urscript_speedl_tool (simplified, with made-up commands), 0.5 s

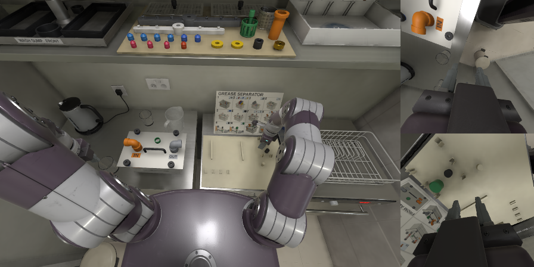R 359 789 453, -1 100 -1, -45 -1 -90, 38. L -393 542 215, 0 100 1, 13 1 -99, 44. Base. Camera 904, 0 83 55, 100 0 0

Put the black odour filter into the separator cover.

right: speedl(in_tool([0.111, -0.095, 0.117, 0.00, -0.01, 0.20]), a=5)
right: rq_move(153)
left: speedl(in_tool([0.002, 0.000, -0.001, 0.00, 0.00, 0.00]), a=5)
left: rq_move(136)
set_base([0.000, 0.000, 0.000])
